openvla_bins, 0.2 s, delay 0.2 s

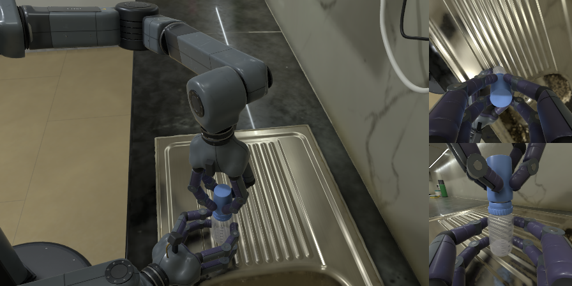R 14 188 899, 69 -42 59, 72 47 -51, 42, tips 22 -30 175, 22 32 175, -22 31 175, -22 -30 175. L 17 117 837, 6 73 68, 94 19 -29, 9, tips 24 14 175, 22 -15 175, -22 -14 175, -22 15 175. Camera 785, 0 -74 -68

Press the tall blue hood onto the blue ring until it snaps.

128 128 128 128 128 128 46 128 128 128 128 128 128 128 128 128 127 128 128 128 129 130 128 148 146 0 128 126 127 128 132 126 128 131 126 128 126 127
